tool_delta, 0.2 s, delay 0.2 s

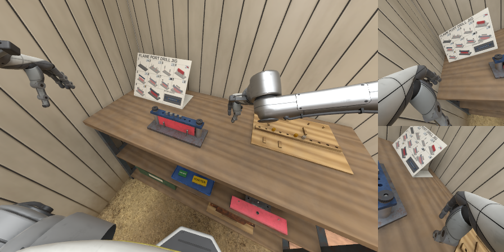R 198 377 456, -1 100 1, -5 -1 100, 19, tips 15 26 134, 16 75 135, 7 47 80, -11 44 71. L -458 227 400, 0 100 0, 12 0 -99, 104, tips 9 10 133, 25 -112 135, 6 -113 135, -11 -113 131. Base. Camera 511, 0 69 72, 100 0 0

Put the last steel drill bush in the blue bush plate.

R399485508501499507499t500500500i499500500m500499499r500499499 L500500500500500500500 B500500500
